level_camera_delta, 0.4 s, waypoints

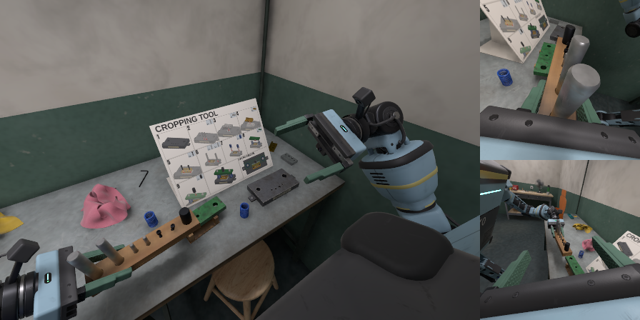R 111 223 298, -92 15 -36, -39 -35 85, 110. L -250 410 165, 69 45 56, 62 1 -78, 50. Base. Head -32 39. Camera 545, 0 63 78, 100 0 0

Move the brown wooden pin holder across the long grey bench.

R500500500 L541562510501512499490 B500500500
